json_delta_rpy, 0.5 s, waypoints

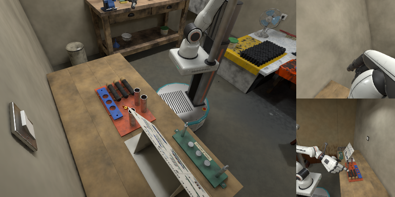R 565 -22 464, 66 43 -61, 59 -80 7, 97, tips 21 -16 175, 22 143 178, 9 62 113, -15 57 102, -31 54 95. Base. Camera 721 1043 782, -20 -64 -74, -96 27 3

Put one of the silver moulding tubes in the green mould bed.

{"arm": {"position": {"x": 0.0, "y": -0.5, "z": -0.3}, "rotation": {"roll": 0.0, "pitch": 0.0, "yaw": 0.1}, "thumb": {"thumb_x": -0.2, "thumb_y": 0.2, "thumb_z": 0.1}, "index": {"index_x": -0.2, "index_y": 5.0, "index_z": -1.9}, "middle": {"middle_x": -0.1, "middle_y": -0.6, "middle_z": -6.8}, "ring": {"ring_x": 0.8, "ring_y": -0.3, "ring_z": -6.0}, "little": {"little_x": 0.9, "little_y": 0.6, "little_z": -10.2}}, "base": {"forward": 1.2, "left": 6.9, "turn_left": 1.9}}
